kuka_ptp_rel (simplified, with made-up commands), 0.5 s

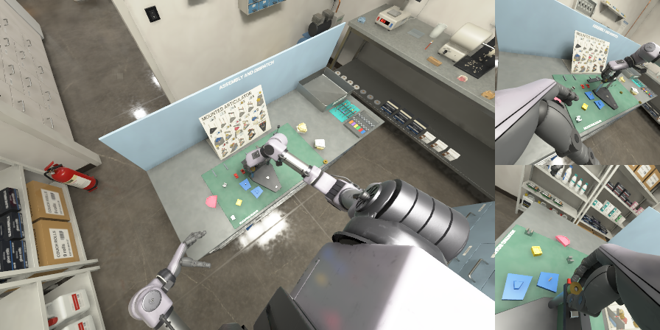R joints -5 26 99 58 -71 -58, 404 -318 146, 1 3 -100, 55 84 3, 18, tips 14 29 124, 22 63 125, 5 63 125, -12 42 56, -28 39 51. L joints -14 6 120 60 -90 8, 297 93 244, -50 -67 -55, -86 47 21, 96, tips 15 12 123, 26 -105 124, 5 -106 125, -16 -106 122, -40 -102 103. Torso joints 752. Base. Head -48 66. Camera 200 -44 962, 27 -30 -91, -74 -67 0

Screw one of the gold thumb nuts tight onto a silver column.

R: PTP_REL {A1 -8.41, A2 -16.78, A3 5.99, A4 -49.80, A5 15.66, A6 56.84}
R: GRIP(3.5)
R: SET_little({little_x -0.3, little_y 1.0, little_z -0.8})
L: PTP_REL {A1 -0.06, A2 -0.07, A3 0.01, A4 -0.05, A5 -0.01, A6 -0.04}
